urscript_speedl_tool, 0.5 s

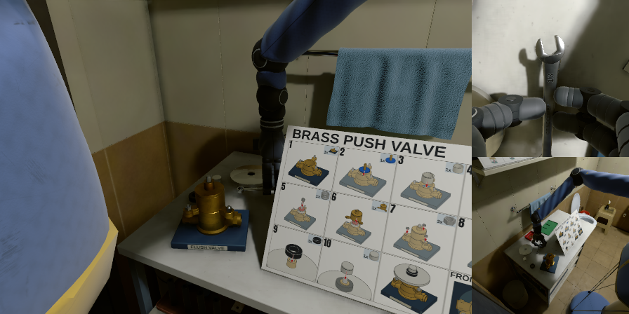R 81 444 743, 0 100 -3, -3 -3 -100, 7, tips 0 -16 158, 15 13 160, -15 13 159. Camera 1276, -2 42 91, 100 4 0

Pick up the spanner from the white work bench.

speedl(in_tool([0.000, 0.002, -0.079, 0.00, 0.00, 0.00]), a=5)
rq_move(255)
set_thumb([0.000, 0.004, -0.002])
set_index([0.000, -0.002, 0.000])
set_middle([0.000, -0.005, 0.000])
